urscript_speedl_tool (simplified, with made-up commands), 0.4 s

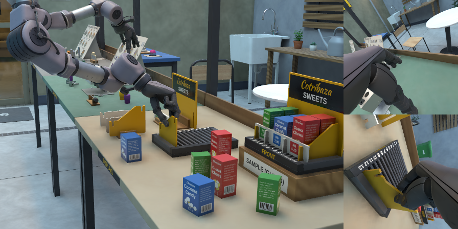R -7 368 1330, 26 82 -51, 88 2 48, 0, tips 15 40 124, 21 54 125, 5 53 125, -12 43 55, -28 40 51. L -183 208 2042, 19 97 13, -21 17 -96, 96, tips 15 12 123, 26 -105 124, 5 -106 125, -16 -106 122, -40 -102 103. Base. Camera 460, 0 25 97, 100 -1 0

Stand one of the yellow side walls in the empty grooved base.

right: speedl(in_tool([0.008, -0.002, 0.014, 0.00, 0.00, 0.00]), a=5)
right: rq_move(255)
right: set_thumb([0.002, -0.002, 0.004])
right: set_index([0.000, -0.003, -0.001])
right: set_middle([0.000, -0.004, -0.001])
right: set_ring([0.000, 0.000, 0.000])
right: set_little([0.000, 0.000, 0.000])
left: speedl(in_tool([0.000, 0.000, 0.000, 0.00, 0.00, 0.00]), a=5)
left: rq_move(0)
left: set_thumb([0.000, 0.000, 0.000])
left: set_index([0.000, 0.000, 0.000])
left: set_middle([0.000, 0.000, 0.000])
left: set_ring([0.000, 0.000, 0.000])
left: set_little([0.000, 0.000, 0.000])
set_base([0.000, 0.000, 0.000])
